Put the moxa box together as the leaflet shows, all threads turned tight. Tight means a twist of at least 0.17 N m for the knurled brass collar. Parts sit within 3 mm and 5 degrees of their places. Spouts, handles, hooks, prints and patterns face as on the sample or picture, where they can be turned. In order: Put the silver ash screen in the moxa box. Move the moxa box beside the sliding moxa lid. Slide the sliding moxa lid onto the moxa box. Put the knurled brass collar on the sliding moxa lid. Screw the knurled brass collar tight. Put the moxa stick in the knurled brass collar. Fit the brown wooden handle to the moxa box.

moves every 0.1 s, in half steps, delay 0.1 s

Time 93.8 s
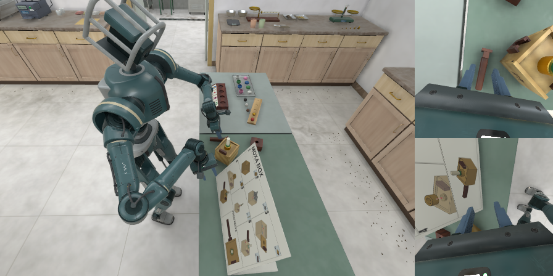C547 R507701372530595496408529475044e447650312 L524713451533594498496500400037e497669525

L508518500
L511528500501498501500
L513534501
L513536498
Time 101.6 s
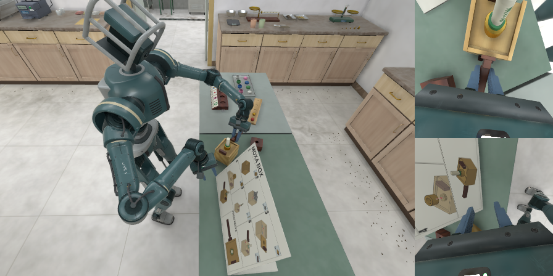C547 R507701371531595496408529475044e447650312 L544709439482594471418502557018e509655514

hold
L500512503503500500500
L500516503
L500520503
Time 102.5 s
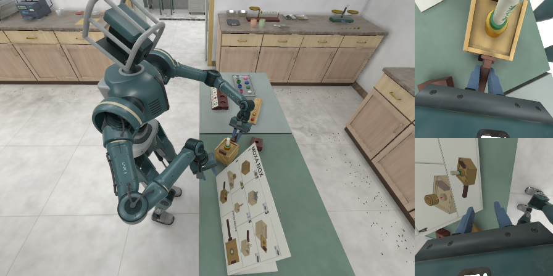C547 R507701372531595496408529475044e447650312 L544710438480593471418500557018e509656513

L500502500500500500512
L500500500
hold
hold
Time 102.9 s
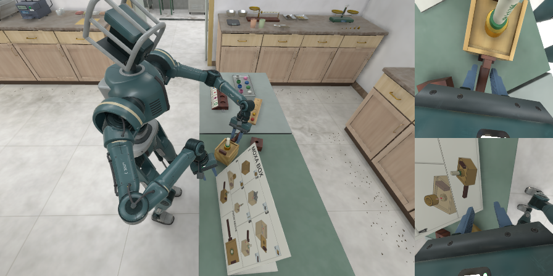C547 R507702372530595496408529475044e447650312 L544710438480593470418500557030e509656513

L500498500
L500490500
L501478501
L501460501
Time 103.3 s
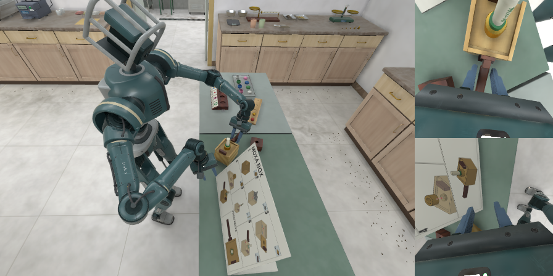C547 R507701371530595496408529475044e447650312 L544709438480593471418501557030e509655513

L500452500504500499470
L497462497511500491500
L496482493520500485500
L496496493525500483500
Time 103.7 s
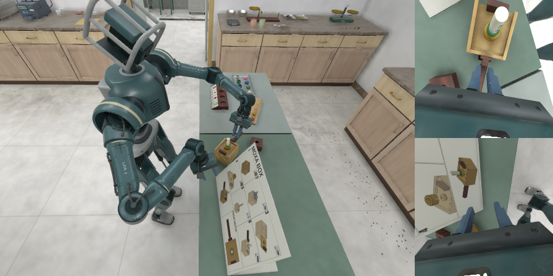C547 R507701372530595496408529475044e447650312 L544701438484596476418501557010e510651513

L496500493527498481500
L496500493525498483500
L497500494522500485500
L499500496515500490500
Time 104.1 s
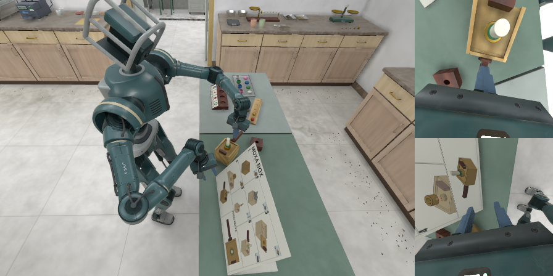C547 R507701371530595496408529475044e447650312 L543701437496600494418500557000e513647508

L499500499508500494500
L499500499503500497500
hold
hold
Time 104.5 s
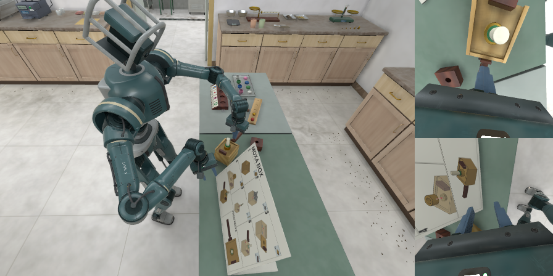C547 R507701372530595496408529475044e447650312 L542701436500600500418500557000e513646505

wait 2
L497506497
L494510494
L493516496
L496520499
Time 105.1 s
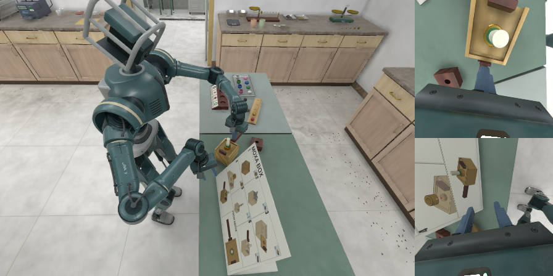C547 R507701372530595496408529475044e447650312 L542702435500600499418500557000e513647504

L496528501
L496538501
L496548501
L496556501503502503500
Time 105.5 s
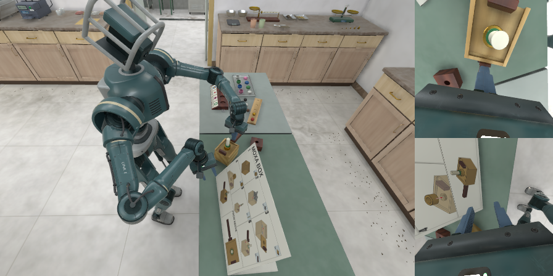C547 R507701372531595496408529475044e447650312 L541703435501600498418501557000e513647505

L497562503
L496564504
L494560503
L496554501
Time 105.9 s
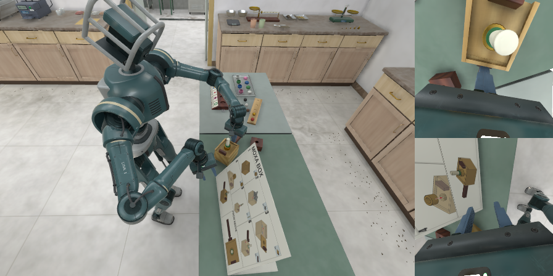C547 R507701372531595496408529475044e447650312 L541709435500600499418501557000e513650504

L496546501
hold
hold
hold
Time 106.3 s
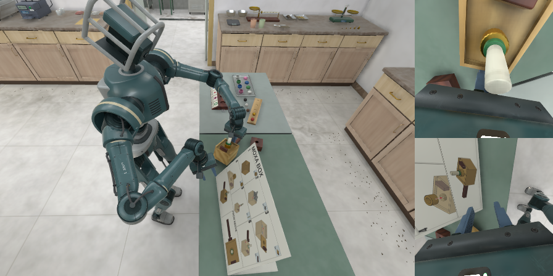C547 R507701372531595496408529475044e447650312 L541711435500600498418501557000e512651503

L497532506
L499526504
L499520504
L499514501
L496510499
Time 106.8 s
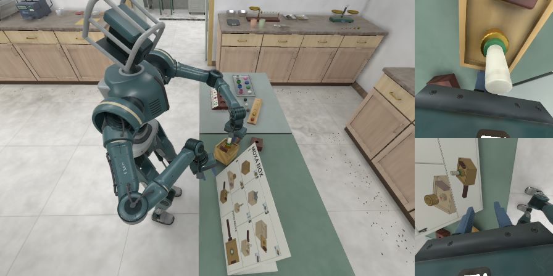C547 R507701372531595496408529475044e447650312 L541711435499600499418500558000e512651503

L494508494
L491506492
L493506493
L493504493
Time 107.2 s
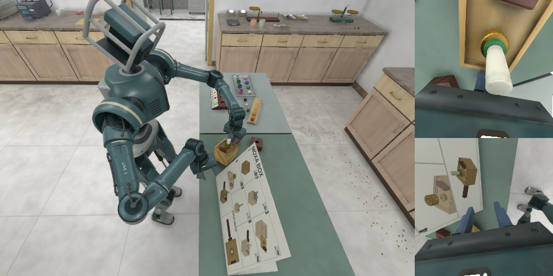C547 R507701371531595496408529475044e447650312 L540711433499600499418500557000e512651502

L493504493
L494504494
L497504497
L499502499
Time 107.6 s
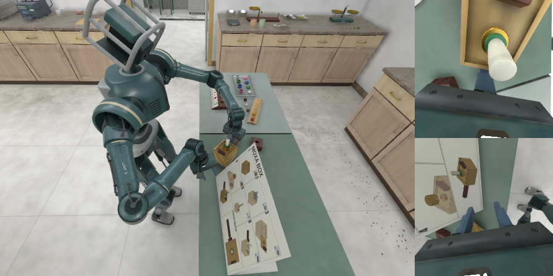C547 R507701371531595496408529475044e447650312 L539710432500600499418500557000e513651501

L500496500
L500492500
L500490500
L500492500
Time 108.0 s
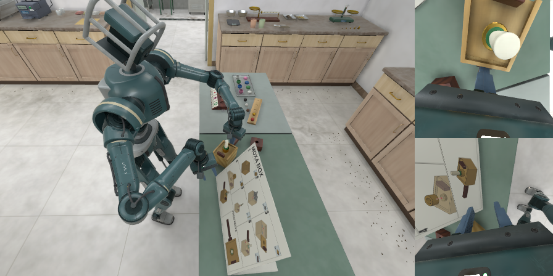C547 R507701371530595496408529475044e447650312 L539709432499600500418500557000e513650501

hold
hold
L500500500500500500522
hold
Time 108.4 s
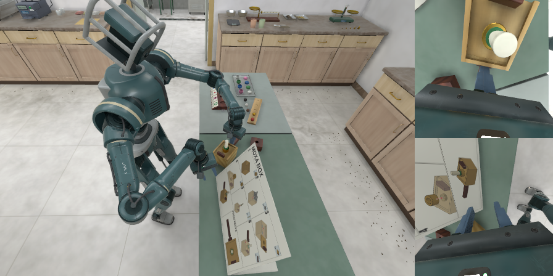C547 R507701371530595496408529475044e447650312 L539708432499600500418500557000e513650501

hold
hold
hold
L492502503
